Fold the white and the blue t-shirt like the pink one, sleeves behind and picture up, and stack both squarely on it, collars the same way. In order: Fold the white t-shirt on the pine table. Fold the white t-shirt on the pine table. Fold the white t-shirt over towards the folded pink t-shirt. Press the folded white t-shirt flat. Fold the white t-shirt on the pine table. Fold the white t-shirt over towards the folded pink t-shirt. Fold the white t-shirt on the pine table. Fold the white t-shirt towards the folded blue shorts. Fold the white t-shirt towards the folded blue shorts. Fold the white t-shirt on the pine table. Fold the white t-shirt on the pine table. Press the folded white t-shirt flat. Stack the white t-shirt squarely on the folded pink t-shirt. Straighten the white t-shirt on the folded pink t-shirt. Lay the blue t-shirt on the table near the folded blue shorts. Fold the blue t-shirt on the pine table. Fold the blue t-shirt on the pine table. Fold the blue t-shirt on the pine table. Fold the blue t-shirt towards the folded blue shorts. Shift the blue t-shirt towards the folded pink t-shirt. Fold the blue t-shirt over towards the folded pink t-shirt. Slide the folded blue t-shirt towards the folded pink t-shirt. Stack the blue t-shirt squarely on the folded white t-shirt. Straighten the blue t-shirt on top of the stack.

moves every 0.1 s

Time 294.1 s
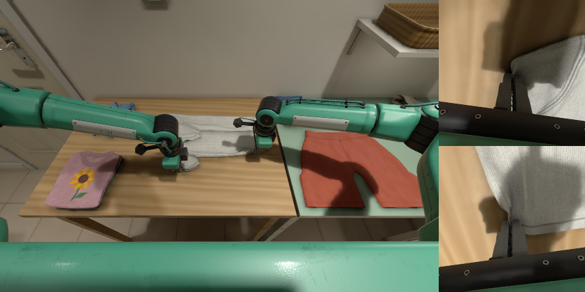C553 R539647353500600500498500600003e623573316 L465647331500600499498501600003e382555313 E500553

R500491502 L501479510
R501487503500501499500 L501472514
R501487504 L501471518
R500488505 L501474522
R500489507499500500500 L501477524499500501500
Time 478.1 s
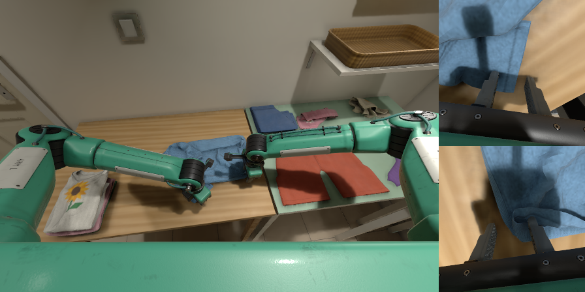C553 R531671341499600508482492598047e616581318 L482672313498600503575504433039e393591313 E500553

R499501499 L500502499
R500502499 L500503499
R500502500 L500502499
R500502500 L500502499
R500502499 L500503500
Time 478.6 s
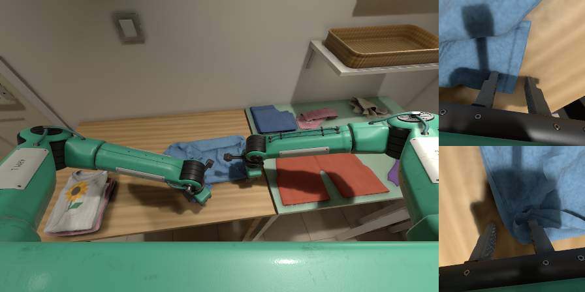C553 R531672341499600508482492598047e616581319 L482673313498600504575504433039e393592313 E500553

R500502499
R500502500 L500503499
R500502500
L500502499
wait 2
R500502499500500500493 L500502499500500500496
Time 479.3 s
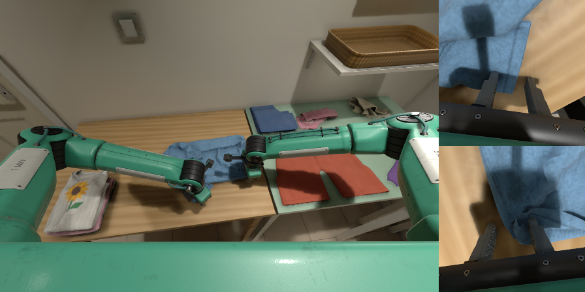C553 R531673341499600509482491598045e616582319 L482673313498600504575504434039e394592313 E500553

hold
hold
R501501499
R501502499500500500495 L500502499499500500495
hold
hold
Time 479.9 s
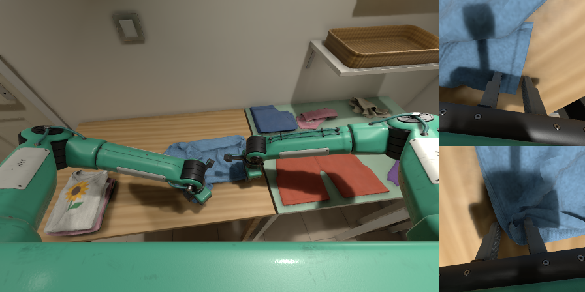C553 R531673342498600510482490598035e616582319 L482673313497600503575504433031e394592314 E500553

hold
R501502498499500500494 L500502499500500499495
hold
hold
R501502498499500499500
R501502498499500499494 L500502499500500500496
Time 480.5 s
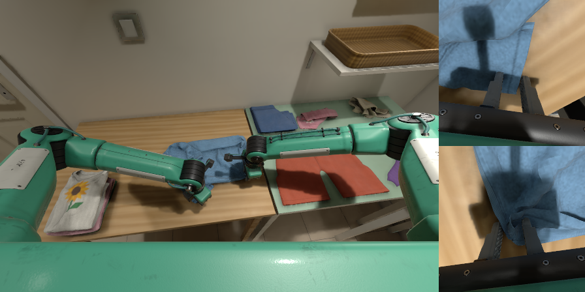C553 R531673342498600509482490598030e616582318 L482673313498600504575504434026e394592313 E500553

hold
R500502498499500500497 L500502499500500500497
hold
R501502498500500499497 L500502499499500500497
hold
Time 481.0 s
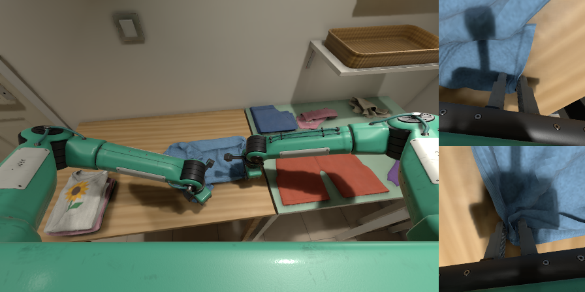C553 R531673341498600509482490598019e616582318 L482673314497600504575504433017e394592313 E500553

R501502498499500500497
R501502498499500500500
R501503498499500499496 L500502499500500499495
hold
R500502498
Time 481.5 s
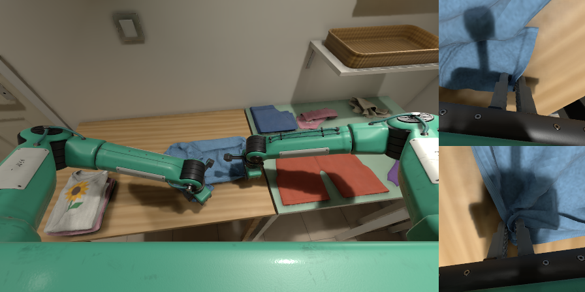C553 R531673341499600509482491598013e616582319 L482673314498600504575504433012e394592313 E500553

hold
R501502498500500500495 L500502498500500500496
hold
L499502498500500500497
hold
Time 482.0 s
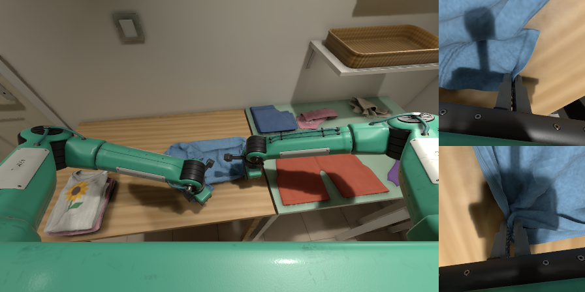C553 R531673341498600509482490598007e616582318 L482673313498600504575504433003e394592313 E500553

L499503499
hold
L499502499
hold
hold
hold
L499503499
hold
hold
L499502499
hold
hold
hold
L499503499
hold
hold
L499502499
hold
hold
hold
L499503499
hold
hold
L499502499
hold
hold
hold
L499503499
hold
L499502499
hold
hold
hold
L499503499
hold
hold
L499502499
hold
hold
hold
L499503499
hold
hold
L499502499
hold
hold
hold
L499503499
hold
hold
L499502499
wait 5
R500500499498500499500 L499497501499501500500
R500497500497501499500 L499490504499502500500
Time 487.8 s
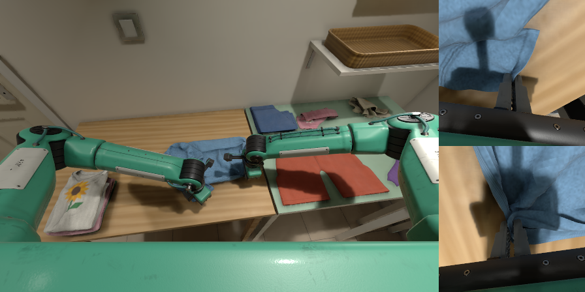C553 R531672341499600508482492598006e616582319 L482672314498600503574503433003e393592313 E500553

R500494502496502499495 L498481508498504499500
R500490504495502499500 L498475511498507499500
R500489505494501499500 L497474513498509499500
R499489505495501499500 L497476516498510499500
R499490507495501499500 L496478519497510499500
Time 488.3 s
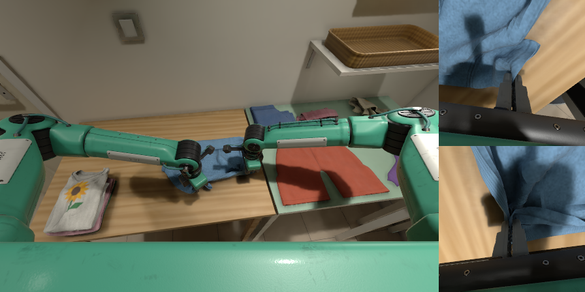C553 R531668344501600499485501599004e615579320 L480660321500600499563499423003e390583314 E500553

R498491507496500499500 L496480521496511500500
R498492508496500500500 L495482523496512500500
R499492508496500500500 L496484523496513499500
R499492509496500500500 L495486524496513498500
R499494509497500499500 L495488525496513498500
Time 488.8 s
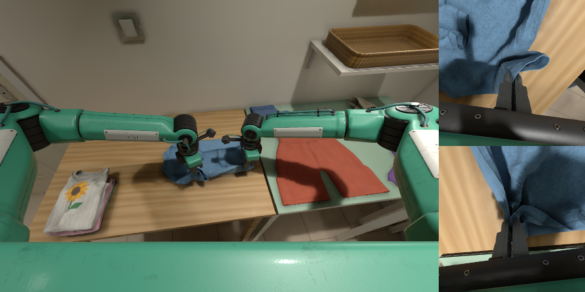C553 R530664348501600491485509599004e612578322 L477651334501600492544492411003e389575316 E500553

R499496509496500499500 L495492526496513498500
R499498509496500499500 L495495526496514498500
R499499509495500499500 L495500527495514498500
R499500509494500499500 L495504526495514497500
R498501509494500500500 L495509525495514497500e512503506
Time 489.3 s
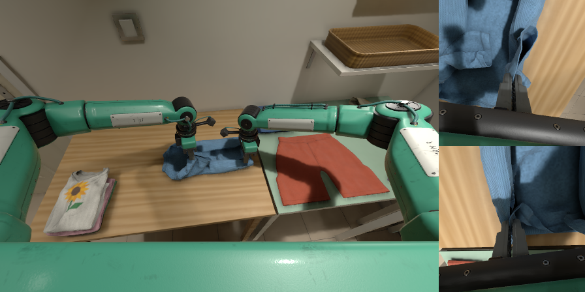C553 R529663354503598482485518597004e607578324 L474651348503598482520482404003e391574317 E500553

R498502509495500500500 L495511524495513497500
R500503508495500499500 L495513524495512497500
R499504508494500499500 L495514523495512496500
R499504508494500499500 L495515522495511496500
R499505507495500499500e483504506 L496516521495511496500
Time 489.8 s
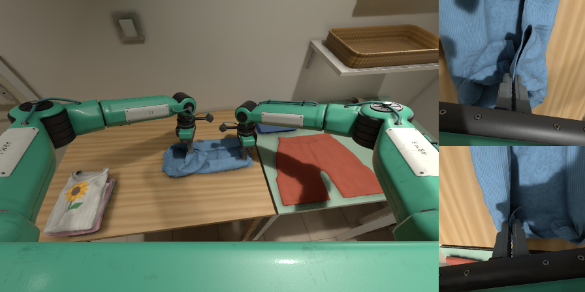C553 R528665358504596472486529595004e601581326 L472659361504596472497472404003e398578320 E500553

R499506506496500499500 L496518520496510497500
R499507506496500500500 L497519518497509497500
R500507504496500500500 L498516513498507497500
R500505503 L498512509498505498500
R500502501499500499500 L498506504
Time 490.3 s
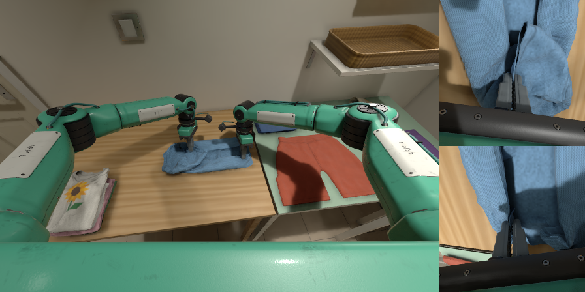C553 R528669361505594466486535593004e595583327 L470667368505594465483467407003e407584322 E500553

hold
L500499499
R500499499
hold
R500499501 L500500502
R500499502500500500510 L499500504500500500511
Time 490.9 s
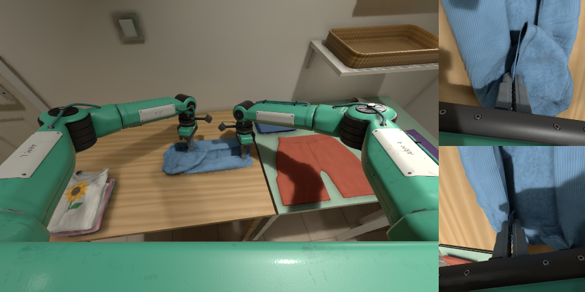C553 R528669361506594466486535593004e595583327 L470668369505594466483467407003e408584322 E500553

L499499504
R499498500500500500508 L500498503500500500508
R499497501 L500497502
R500495502 L500495502
R500490502 L499490503
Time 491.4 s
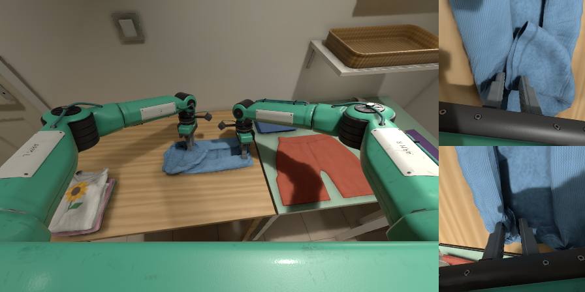C553 R528668363506594465486535593022e594583327 L470667371505594465483467407022e409584323 E500553

R500484503 L499484505
R500476504 L499476505
R500473504 L500472505
R500481501 L500480503
R500492500 L499492500
